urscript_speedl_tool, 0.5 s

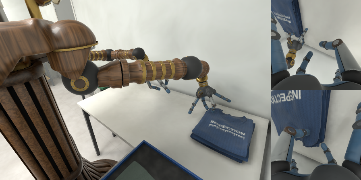R 497 625 805, 24 91 -34, 0 35 94, 62, tips 0 -41 179, 146 0 157, 0 41 179, -146 0 157. L 156 435 863, 54 84 0, -83 53 -19, 40, tips 0 30 179, 146 0 158, 0 -30 179, -146 0 158. Base. Camera 694, -4 47 88, 100 8 0

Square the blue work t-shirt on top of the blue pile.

speedl(in_tool([-0.017, -0.024, 0.014, 0.02, -0.01, 0.00]), a=5) # right
rq_move(175) # right
set_thumb([0.000, 0.000, 0.000]) # right
set_index([0.000, 0.000, 0.000]) # right
set_middle([0.000, 0.000, 0.000]) # right
set_ring([0.000, 0.000, 0.000]) # right
speedl(in_tool([0.000, 0.000, 0.000, 0.00, 0.00, 0.00]), a=5) # left
rq_move(203) # left
set_thumb([0.000, 0.000, 0.000]) # left
set_index([0.000, 0.000, 0.000]) # left
set_middle([0.000, 0.000, 0.000]) # left
set_ring([0.000, 0.000, 0.000]) # left
set_base([0.000, 0.000, 0.000])
